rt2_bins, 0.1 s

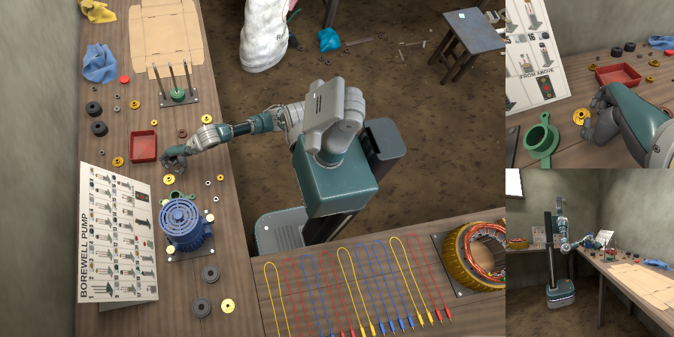R 504 -243 843, 38 46 -80, 77 -64 -1, 11, tips 18 28 107, 18 65 107, 6 43 75, -10 40 66, -21 39 60. Base. Camera 355 358 2036, -12 -42 -90, -98 22 3

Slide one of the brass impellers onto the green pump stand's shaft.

0 128 129 128 129 127 126 224 128 128 128 128 128 128 128 128 128 128 128 128 128 128 128 128 128 128
